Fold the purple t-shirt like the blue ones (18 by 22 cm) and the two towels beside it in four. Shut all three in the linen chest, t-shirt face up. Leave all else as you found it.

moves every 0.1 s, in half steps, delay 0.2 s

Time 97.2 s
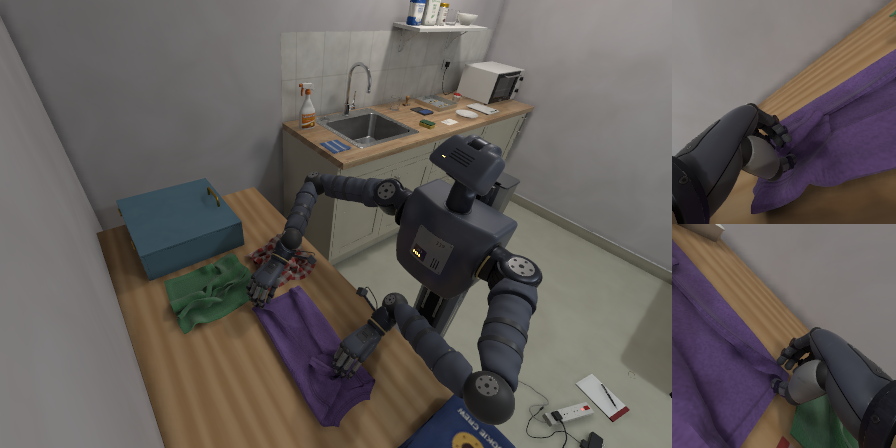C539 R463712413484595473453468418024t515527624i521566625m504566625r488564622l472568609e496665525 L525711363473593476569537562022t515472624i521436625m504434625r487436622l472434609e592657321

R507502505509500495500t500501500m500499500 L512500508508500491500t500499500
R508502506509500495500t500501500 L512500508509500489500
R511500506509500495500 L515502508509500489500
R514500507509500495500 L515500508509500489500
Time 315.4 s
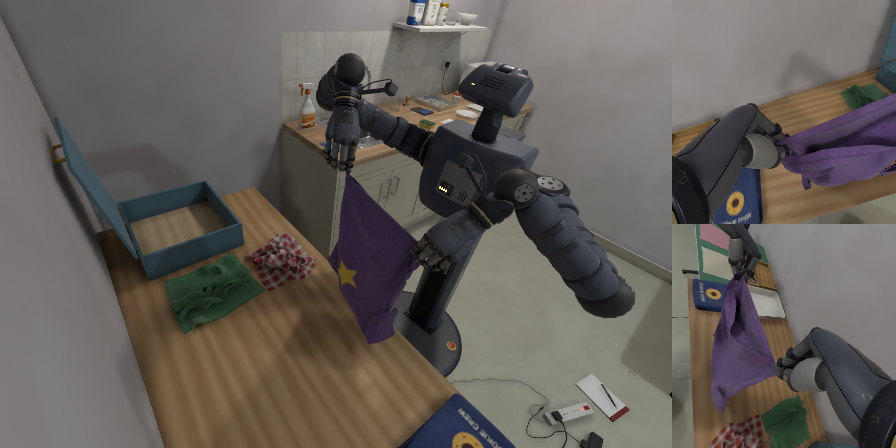C539 R516591426500600500496500400000t514548623i522550626m505547625r487547622l472549609e504578521 L556611374474592530575500566000t513455624i522450626m503451626r488453622l472451609e650615356

R500498500 L503460495493508495500e489468502
R500498500 L503460495493508495500e491466502
R500498500 L503460497493508495500
R501496502 L503462497495508494500
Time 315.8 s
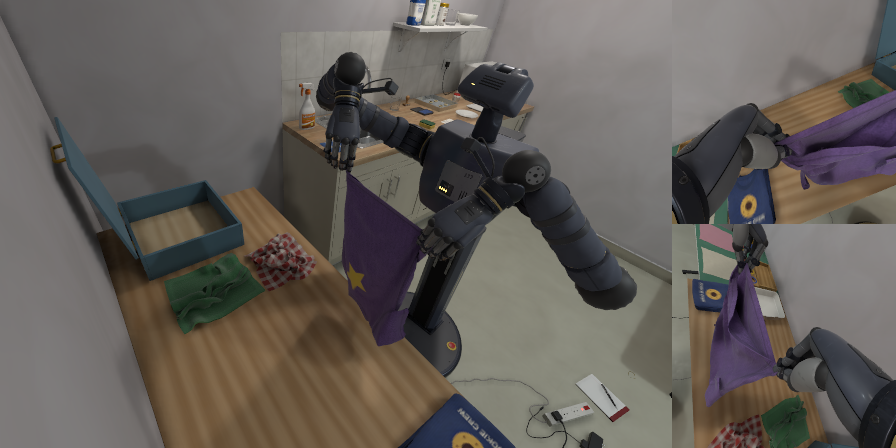C539 R516590426500600500496500400000t514548623i522550626m505547625r487547622l472549609e504578520 L557602373479594526579501561000t513455624i522450626m503451626r488453622l472451609e647608356

L502464499496508495500
L502468499495506497500
R500500500 L500476500495504497500
L500486500
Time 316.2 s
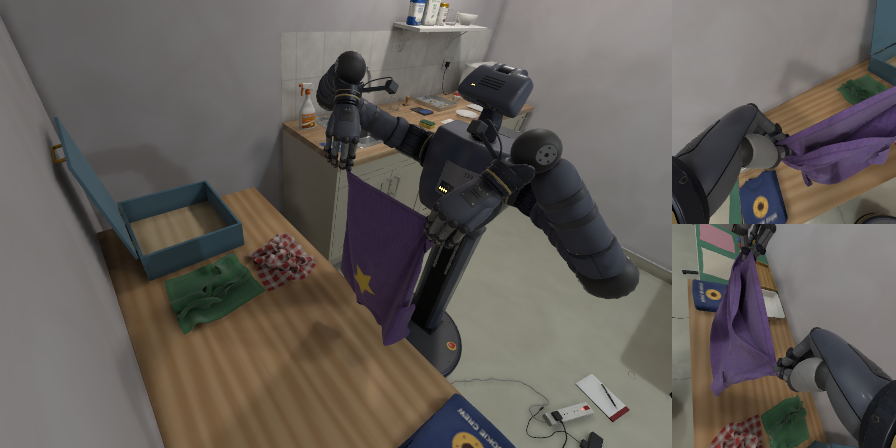C539 R516590426500600500496500400000t514548623i522550626m505547625r487547622l472549609e504578520 L558593372484596523583500556000t513455624i522450626m503451626r488453622l472451609e643600358

L500492500499502498500
hold
hold
hold
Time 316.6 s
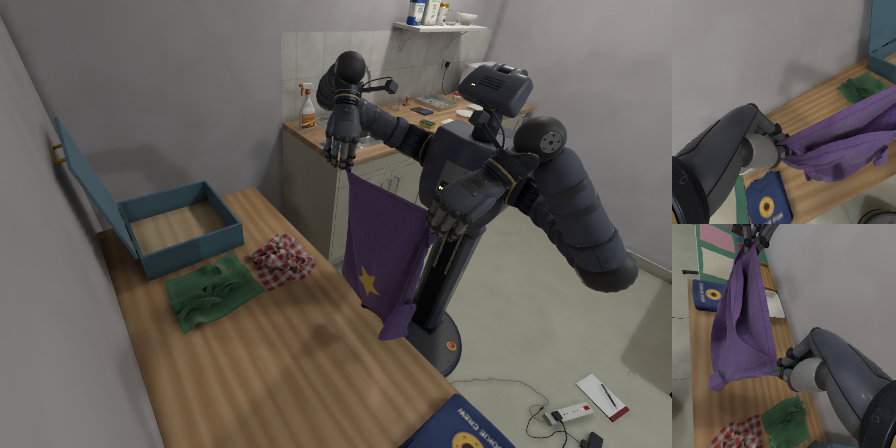C539 R516590426500600500496500400000t514548623i522550626m505547625r487547622l472549609e504578520 L558590372486597522584500554000t513455624i522450626m503451626r488453622l472451609e641598358

hold
hold
hold
hold
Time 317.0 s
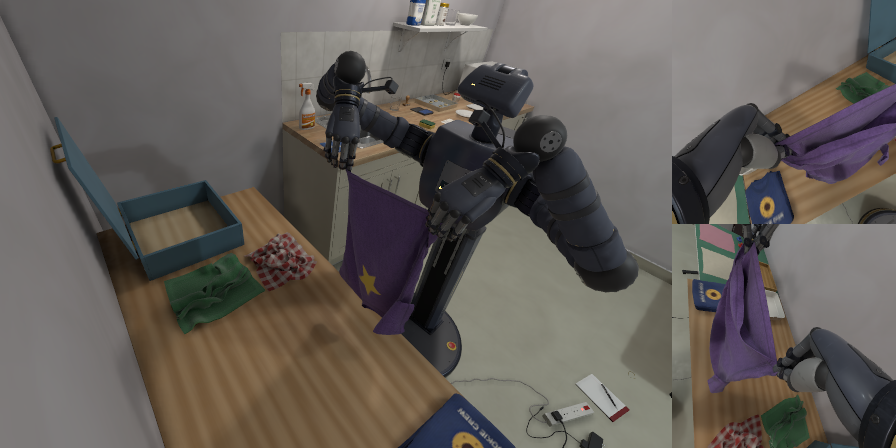C539 R516590426500600500496500400000t514548623i522550626m505547625r487547622l472549609e504578520 L558590372486597522584500554000t513455624i522450626m503451626r488453622l472451609e641598358

hold
hold
hold
hold
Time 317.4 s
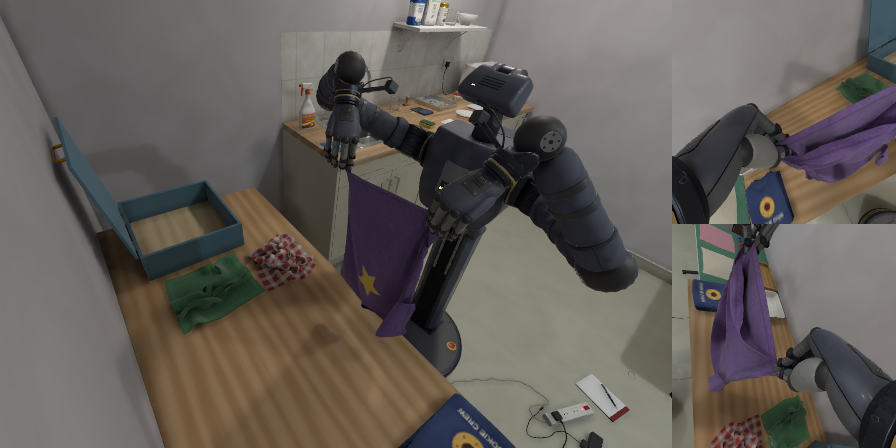C539 R516590426500600500496500400000t514548623i522550626m505547625r487547622l472549609e504578520 L558590372486597522584500554000t513455624i522450626m503451626r488453622l472451609e641598358

hold
hold
hold
hold
hold
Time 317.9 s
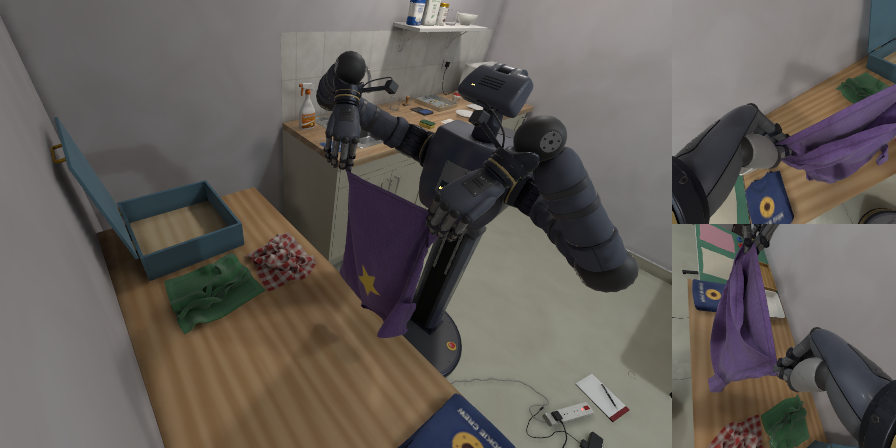C539 R516590426500600500496500400000t514548623i522550626m505547625r487547622l472549609e504578520 L558590372486597522584500555000t513455624i522450626m503451626r488453622l472451609e641598358

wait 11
R507502502 L507502502
R514506507 L515506505
R523510512 L525510510
R529512512 L530512514
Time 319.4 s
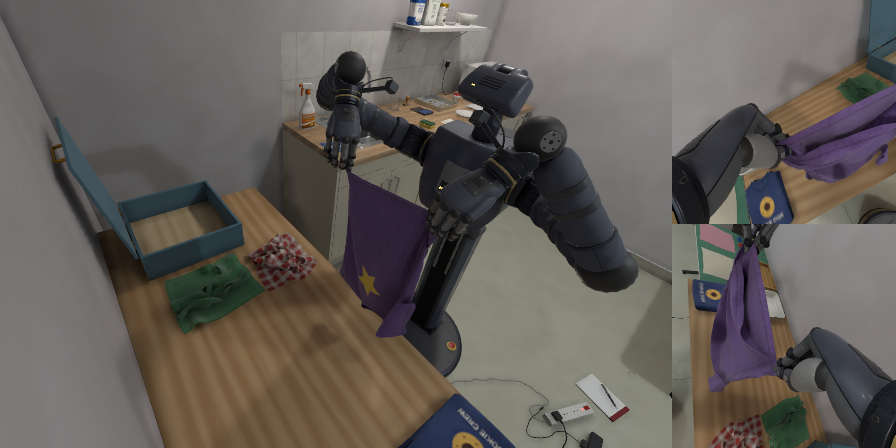C539 R517590426500600500496500400000t514548623i522550626m505547625r487547622l472549609e504578521 L559590372486597522584500555000t513455624i522450626m503451626r488453622l472451609e643599358

R530516514 L532516515
R529520512 L529520515
R525522513 L526522515
R523524514 L524524516
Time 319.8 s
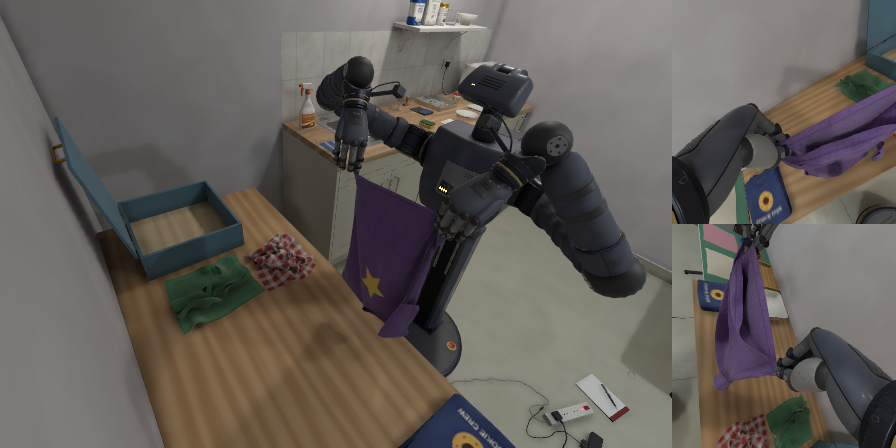C539 R523593429500600500496500400000t514548623i522550626m505547625r487547622l472549609e504579523 L564593375486597521584500555000t513455624i522450626m503451626r488453622l472451609e647601357

R522526516e500504518 L522526516
R519528516 L520528514
R517530514 L519530513
R515534511 L513532512
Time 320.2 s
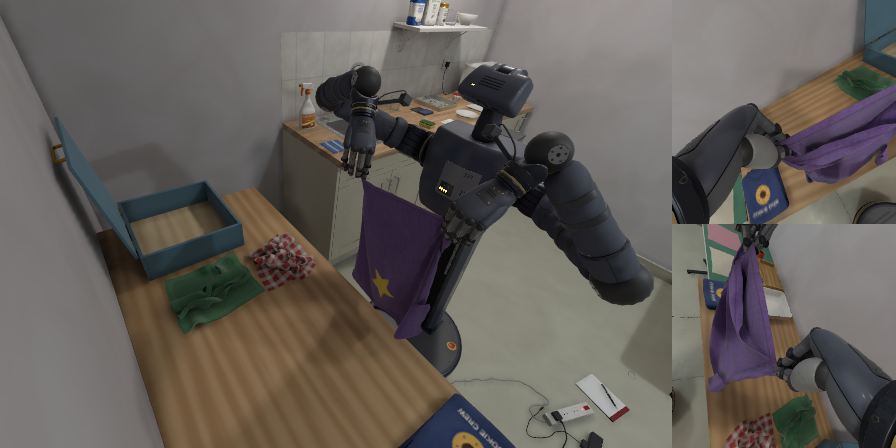C539 R528599432500600500496500400000t514548623i522550626m505547625r487547622l472549609e503580527 L570599379486597521584500555000t513455624i522450626m503451626r488453622l472451609e654606356

R507534505 L505534503
R499536498 L499536498
R491534492 L492534494499500498500
R485532489 L485532489
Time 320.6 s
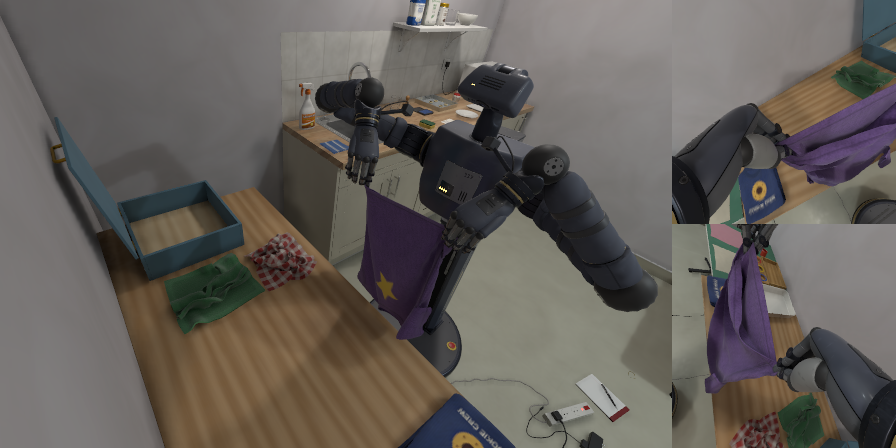C539 R531606434500600500496500400000t514548623i522550626m505547625r487547622l472549609e503583529 L573606381486597521584500555000t513455624i522450626m503451626r488453622l472451609e657609355

R480528486 L480528486497500500500
R477524483 L477526483
R476522481 L476520481
R475518480e498504491 L475518480499500498500
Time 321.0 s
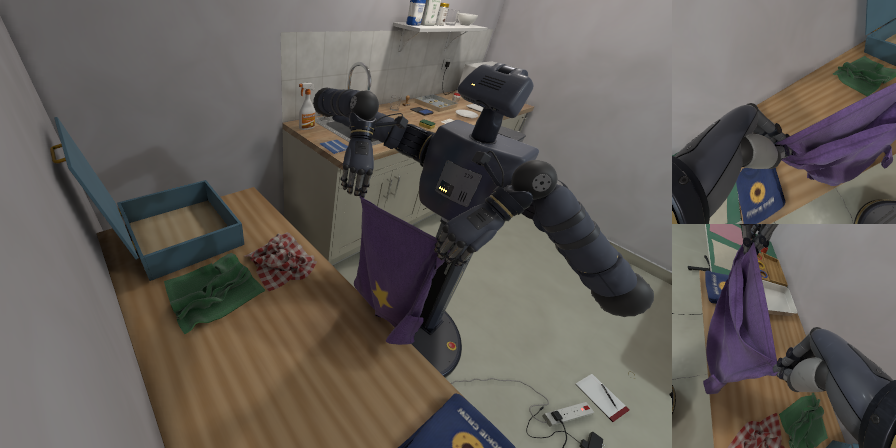C539 R528613432500600500496500400000t514548623i522550626m505547625r487547622l472549609e502586529 L570613378487597520584500555000t513455624i522450626m503451626r488453622l472451609e657613356

R475516480e499500490 L473516478
R472514480 L472514480
R473516481 L473514481
R475516480 L475516480497500500500
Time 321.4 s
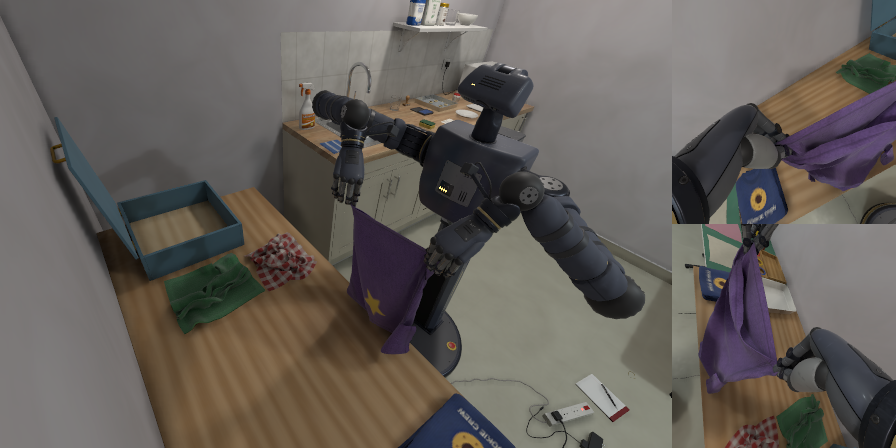C539 R522617427500600500496500400000t514548623i522550626m505547625r487547622l472549609e501588526 L564617374488597520584500555000t513455624i522450626m503451626r488453622l472451609e654615356

R475518480 L475518480
R475518480 L476520481
R475518480 L476520481
R476520481 L475518480
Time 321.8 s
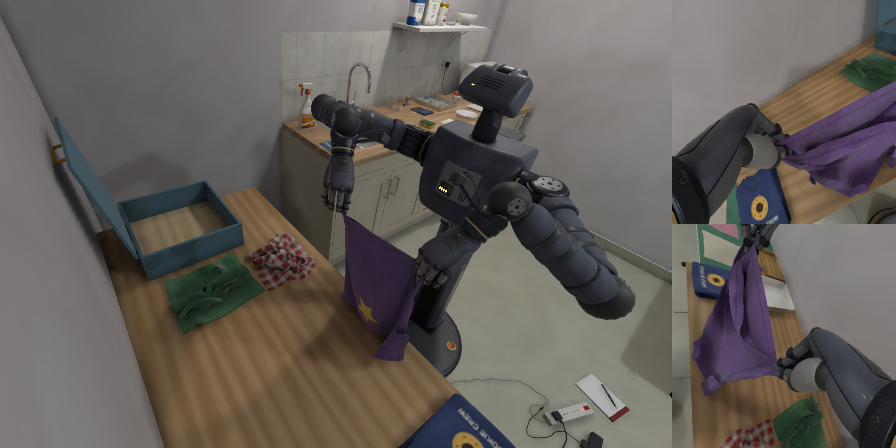C539 R516621423500600500496500400000t514548623i522550626m505547625r487547622l472549609e500590523 L558621369488597519584500555000t513455624i522450626m503451626r488453622l472451609e651617356

R476520481 L475518480e486500502
R475520480 L476520481499500498500
R475518480 L476518481
R474520483 L476520481
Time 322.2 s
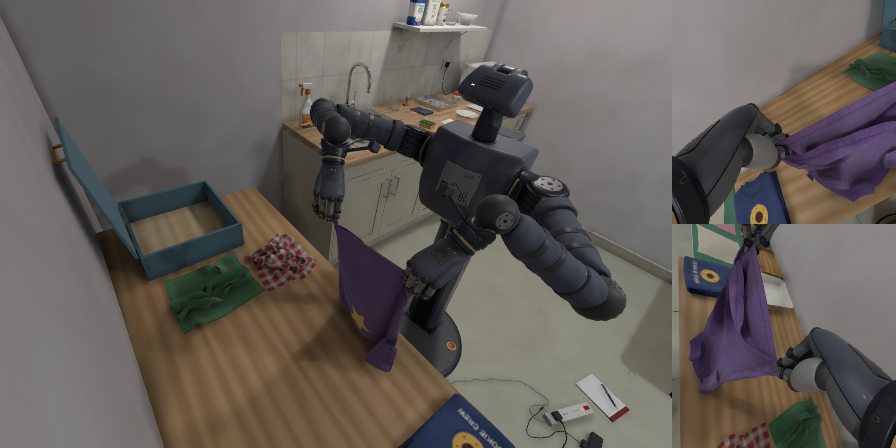C539 R510626418500600500496500400000t514548623i522550626m505547625r487547622l472549609e499593520 L552626365488598519584500555000t513455624i522450626m503451626r488453622l472451609e648618356

R474520483 L476520481498500501500
R476520481e500502484 L474520483
R477520480 L476522481
R476520481 L477522480
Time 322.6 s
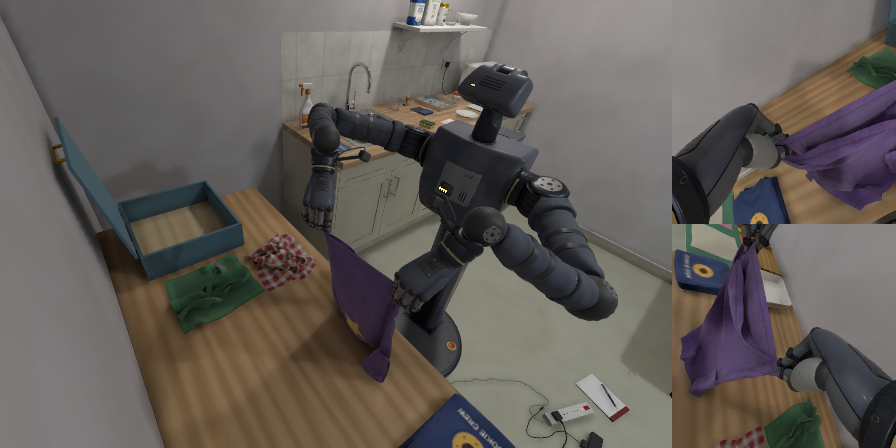C539 R504631413500600500496500400000t514548623i522550626m505547625r487547622l472549609e499595516 L546631360488598518584500554000t513455624i522450626m503451626r488453622l472451609e643620357

R476522481 L476520481499500498500
R476520481 L474520483
R476520481 L476520481497500500500
R476520481 L476522481497500500500
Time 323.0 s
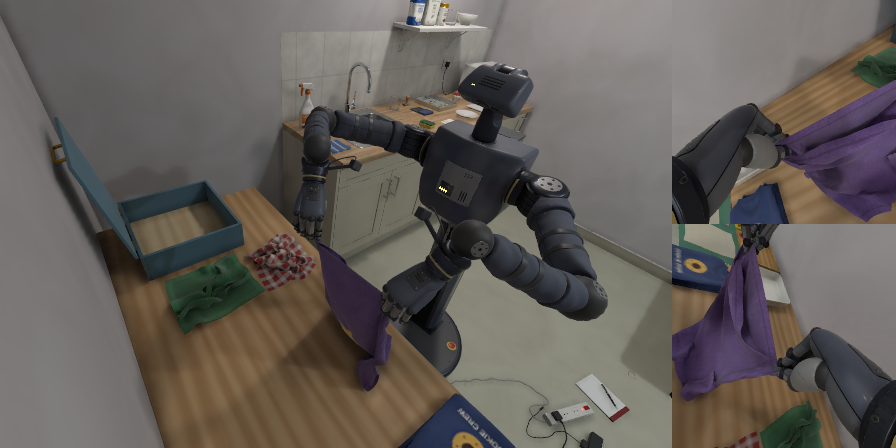C539 R499635410500600500496500400000t514548623i522550626m505547625r487547622l472549609e499597513 L541635356489598518584500554000t513455624i522450626m503451626r488453622l472451609e640621358

R477522483 L477522483497500500500
R477522483 L477522483
R477522483 L477522483499500498500
R477522483 L477522483499500498500
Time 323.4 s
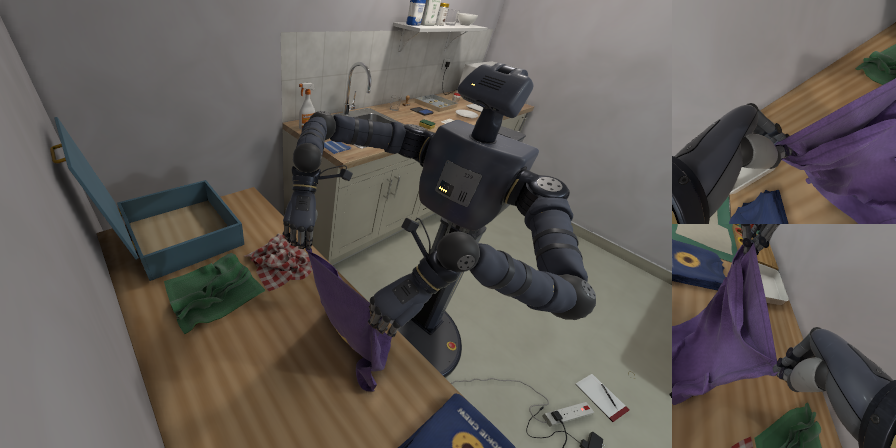C539 R494640405500600500496500400000t514548623i522550626m505547625r487547622l472549609e499600508 L536640352490598516584500554000t513455624i522450626m503451626r488453622l472451609e636623359

R478520484 L478520484497500500500
R483518486 L483518486
R487512491 L488512489
R492508494 L492508494
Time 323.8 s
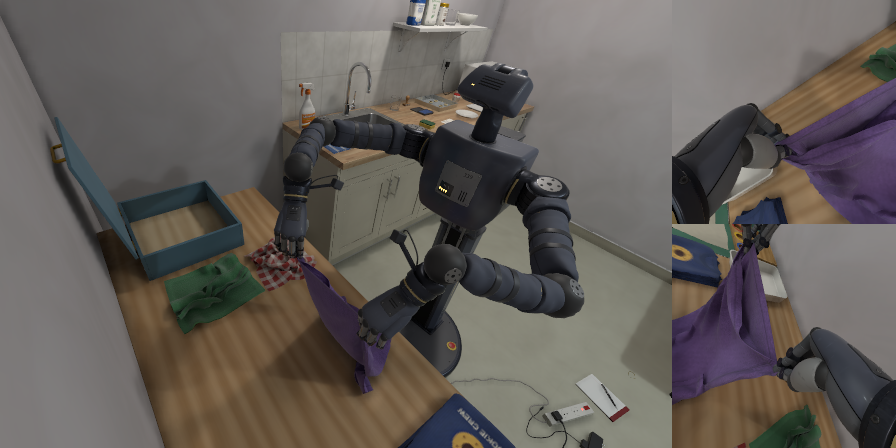C539 R488645401500600500496500400000t514548623i522550626m505547625r487547622l472549609e499603503 L530645348490598515584500554000t513455624i522450626m503451626r488453622l472451609e631624361

R497504497
hold
R500500500
hold
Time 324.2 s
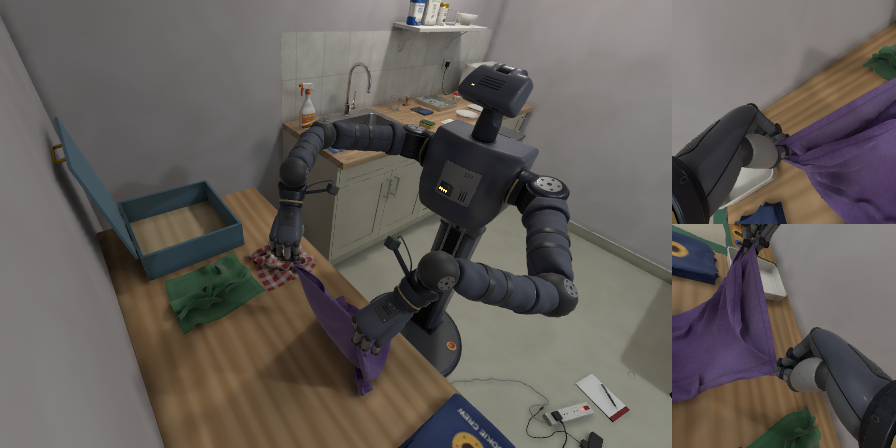C539 R487647400500600500496500400000t514548623i522550626m505547625r487547622l472549609e499604502 L528647346490598515584500554000t513455624i522450626m503451626r488453622l472451609e630624362

L500500500499500498500
hold
hold
hold
L496508501
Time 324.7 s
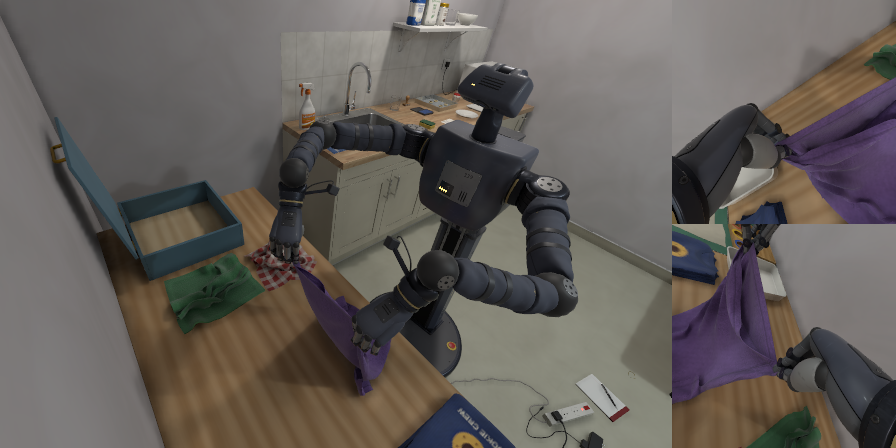C539 R487647400500600500496500400000t514548623i522550626m505547625r487547622l472549609e499604502 L528647346491599515584500554000t513455624i522450626m503451626r488453622l472451609e630624362

L491518502
L484530506497500500500
L478538508496500498500
L478542508
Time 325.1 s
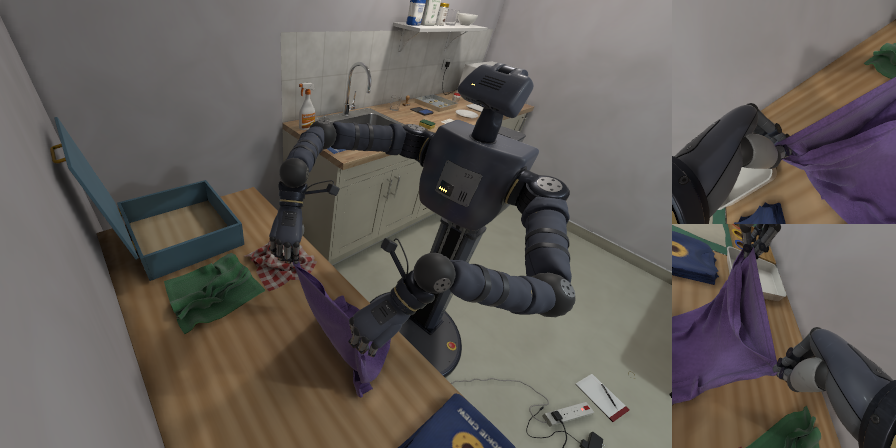C539 R487647400500600500496500400000t514548623i522550626m505547625r487547622l472549609e499604502 L527650347491599514584500554000t513455624i522450626m503451626r488453622l472451609e629625362

L477542507499500498500e482510510
L477540507496500498500e482508510
L478540508e481512511
L478542508497500500500
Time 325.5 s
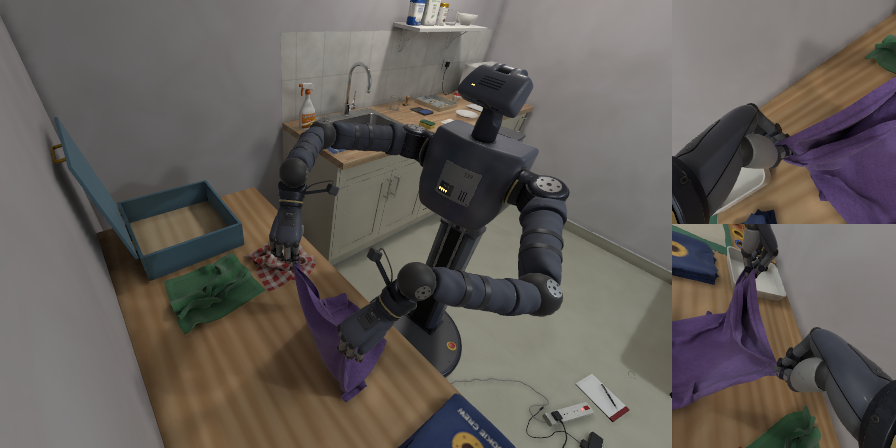C539 R487647400500600500496500400000t514548623i522550626m505547625r487547622l472549609e499604502 L521660348492599512584500554000t513455624i522450626m503451626r488453622l472451609e624628365

L478542508497500500500
L480542507497500497500
L478540508
L478540508496500498500
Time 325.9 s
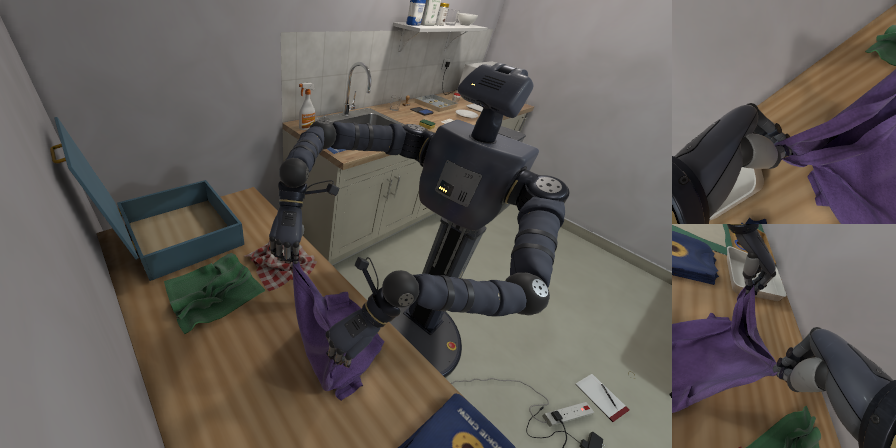C539 R487647400500600500496500400000t514548623i522550626m505547625r487547622l472549609e499604502 L517668350493599510584500554000t513455624i522450626m503451626r488453622l472451609e621631367

L480540507
L481536506497500500500
L483532504497500500500
L487524503
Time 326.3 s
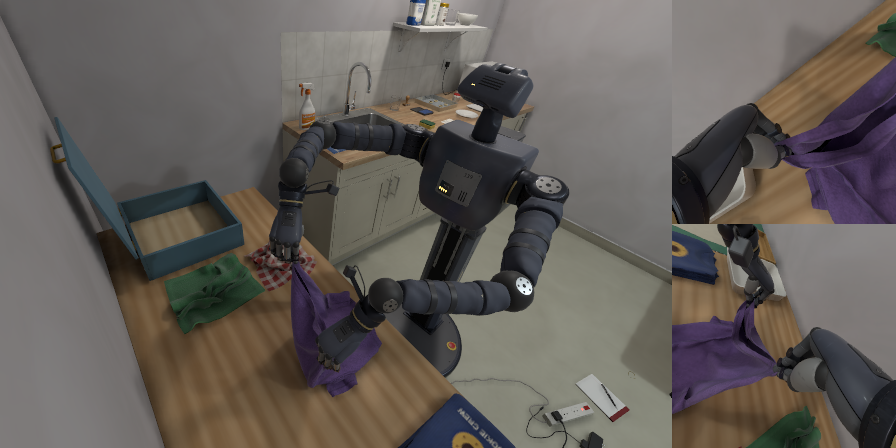C539 R487647400500600500496500400000t514548623i522550626m505547625r487547622l472549609e499604502 L512677351495599508584500554000t513455624i522450626m503451626r488453622l472451609e616634371

L491516505499500498500
L497508503
hold
hold
